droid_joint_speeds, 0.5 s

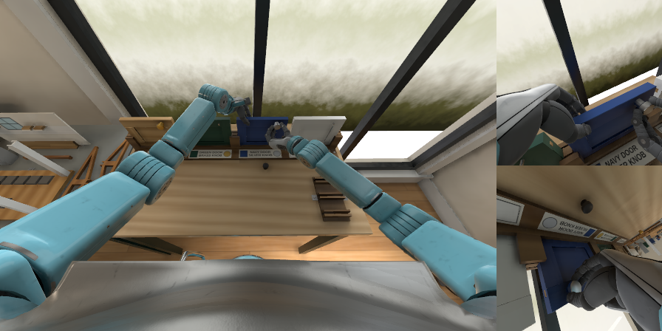R joints 32 27 -47 89 19 -23 -98, 614 -117 162, 100 0 0, 0 82 -58, 20, tips 14 28 124, 24 63 125, 7 63 126. L joints 55 0 -35 57 27 -57 38, 648 4 172, 0 -42 -91, -100 -1 0, 13, tips 15 -32 124, 25 -60 125, 5 -60 126. Torso joints 387. Base. Head 0 56. Camera 113 0 632, 56 0 -83, 0 -100 0

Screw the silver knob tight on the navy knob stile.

[0.33, -0.19, -0.41, 0.03, -0.62, -1.23, -0.49, 0.70, -0.002, -0.012, 0.001, 0.000, 0.007, 0.000, 0.000, 0.012, 0.001, 0.00, 0.00, 0.00, 0.00, 0.00, 0.00, 0.00, 1.00, 0.000, 0.000, 0.000, 0.000, 0.000, 0.000, 0.000, 0.000, 0.000, -0.001, 0.000, 0.000, 0.000, 0.00, 0.00]
